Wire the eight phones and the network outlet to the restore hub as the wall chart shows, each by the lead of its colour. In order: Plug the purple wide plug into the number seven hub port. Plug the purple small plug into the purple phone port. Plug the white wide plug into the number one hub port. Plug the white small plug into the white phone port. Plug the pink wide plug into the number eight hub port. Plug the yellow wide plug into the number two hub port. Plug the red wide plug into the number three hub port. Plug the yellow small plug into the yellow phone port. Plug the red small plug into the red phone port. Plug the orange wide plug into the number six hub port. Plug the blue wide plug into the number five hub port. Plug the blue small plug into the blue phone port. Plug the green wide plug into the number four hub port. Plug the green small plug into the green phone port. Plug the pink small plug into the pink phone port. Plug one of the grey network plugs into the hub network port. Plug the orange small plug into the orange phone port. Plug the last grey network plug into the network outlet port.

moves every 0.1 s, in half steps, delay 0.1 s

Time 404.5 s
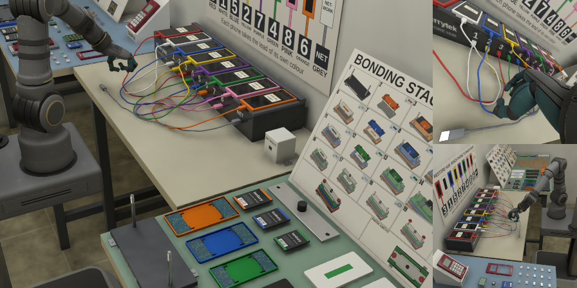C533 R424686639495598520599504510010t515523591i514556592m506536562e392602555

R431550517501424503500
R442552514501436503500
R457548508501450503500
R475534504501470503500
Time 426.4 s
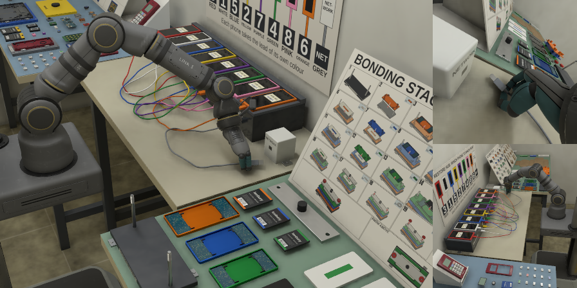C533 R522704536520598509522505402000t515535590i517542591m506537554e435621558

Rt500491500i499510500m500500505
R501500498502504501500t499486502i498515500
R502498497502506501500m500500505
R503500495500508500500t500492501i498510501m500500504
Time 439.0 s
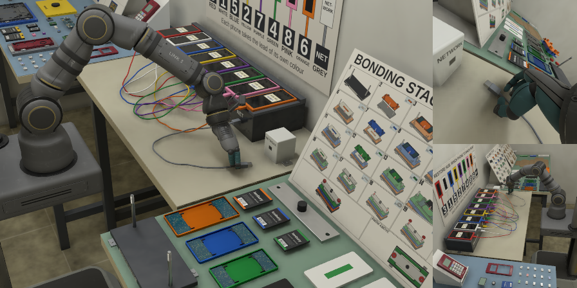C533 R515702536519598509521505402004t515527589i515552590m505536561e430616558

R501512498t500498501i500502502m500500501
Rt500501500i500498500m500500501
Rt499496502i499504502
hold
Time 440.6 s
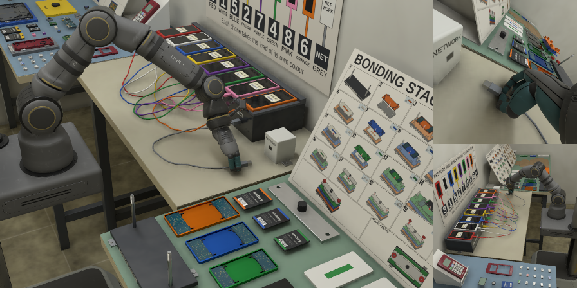C533 R515704536519598509520505402000t515532590i516544591m505536560e431617559

Rt502514492i502487491m500500497
Rt501509496i501491495
Ri501492495m500500497
hold
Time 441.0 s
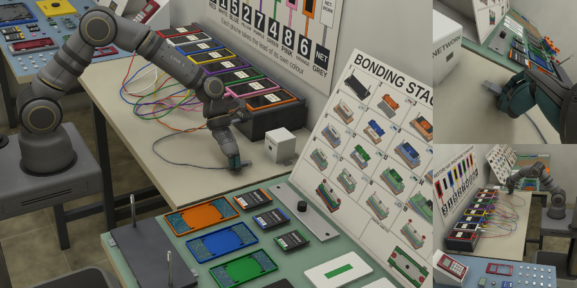C533 R515704536519598509520505402000t515532590i517544591m505537557e431617559

Rm500500498
Rm500500498
hold
R500496500
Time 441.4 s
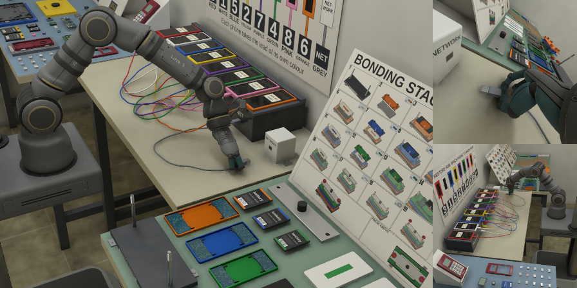C533 R515704536519598509520505402000t514533590i520544591m505537554e431617559

R502490501i498492495m500501499
R511478501498494499500
R522468505498486499500
R535464508498478499500
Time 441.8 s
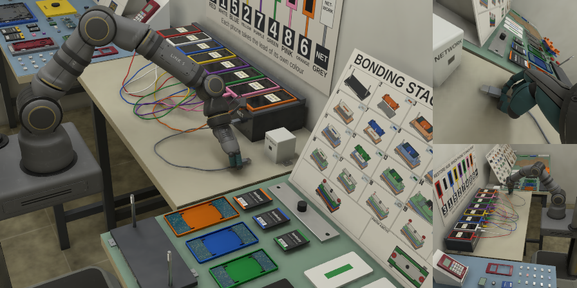C533 R517701536519598509523505403000t513533590i517544592m505538553e430617558

R544466511498472499500
R546476512499474497500
R540484511499480497500
R526492507
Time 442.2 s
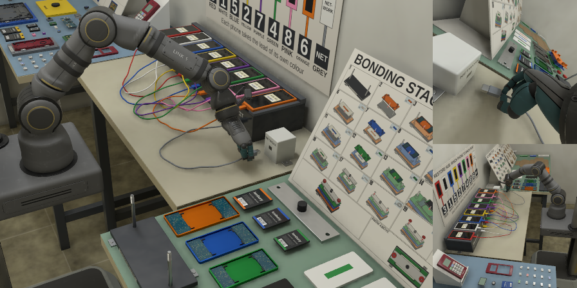C533 R524697538519598511537504407000t513533590i516544592m505538553e432617557

hold
hold
hold
R502500501502502501500
R504500500504506500500
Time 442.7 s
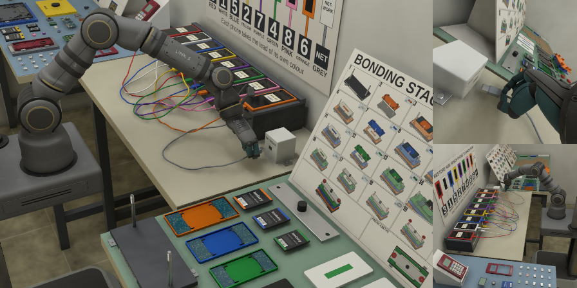C533 R525696539519598512539503408000t513533590i516544592m505538553e432618556

R506500501506508501500
R508500502507508499500
R508500502507508499500
R508502502507508499500
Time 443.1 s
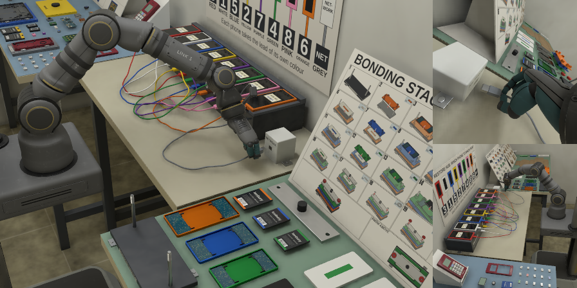C533 R526696539519597514535507406000t513533590i516544592m505538553e434619556

R506500501507508499500
R506500501506508501500
hold
R503500499
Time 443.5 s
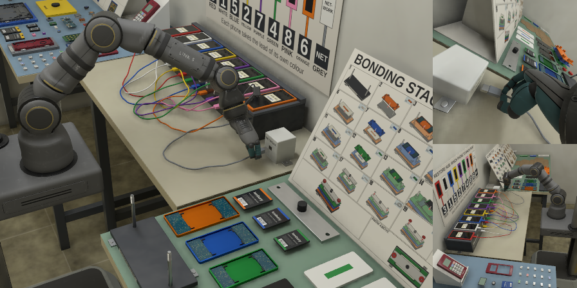C533 R527696540520597517530510405000t513533590i516544592m505538553e435620555

hold
hold
R503500502
R506500501
R508500502
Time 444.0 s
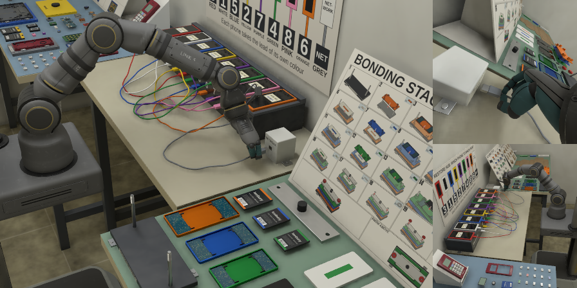C533 R528697540520597517530511405000t513533590i516544592m505538553e435620556

R508500502
hold
R505498503
R503498502
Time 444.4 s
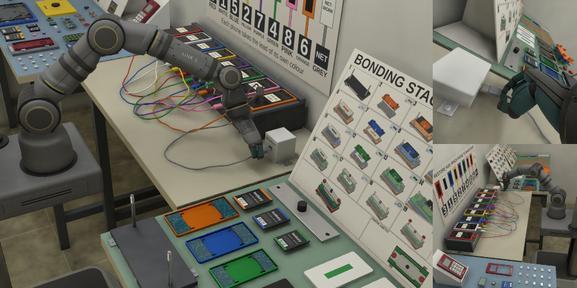C533 R529697540520597517530511405000t513533590i516544592m505538553e436621556

hold
R502500501
hold
hold
